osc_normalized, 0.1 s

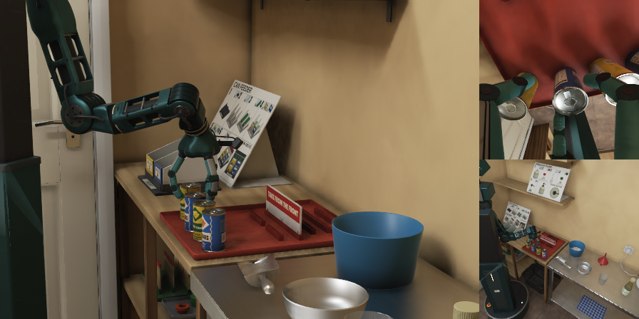R 218 -348 92, 0 0 -100, -100 -9 0, 77, tips 0 -47 152, 41 23 152, -41 24 153. Base. Camera -1314 -1400 587, 83 51 -22, 52 -85 1

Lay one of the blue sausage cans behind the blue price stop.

[0.000, 0.000, -0.004, 0.000, 0.000, 0.000, -0.06, 0.000, 0.000, 0.000, 0.000, 0.000, 0.000, 0.000, 0.000, 0.000, 0.000, 0.000, 0.000]
